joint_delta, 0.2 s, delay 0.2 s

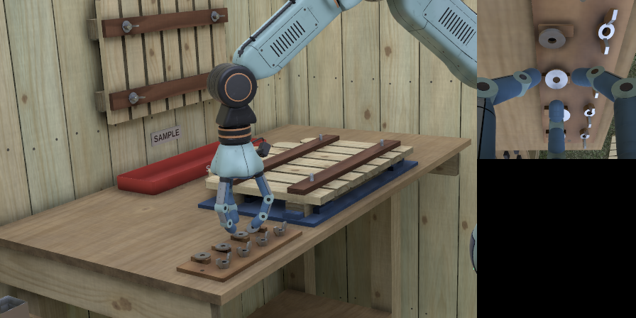R joints -42 31 88 -9 53 -95, 390 367 45, 0 0 -100, -79 61 0, 38, tips 0 -27 146, 23 13 146, -23 13 146. Torso joints 167. Base. Camera -211 1445 467, 47 -85 -24, -88 -47 -6

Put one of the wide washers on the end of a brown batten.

R501504504499490502501t500500500i501501500m500500500
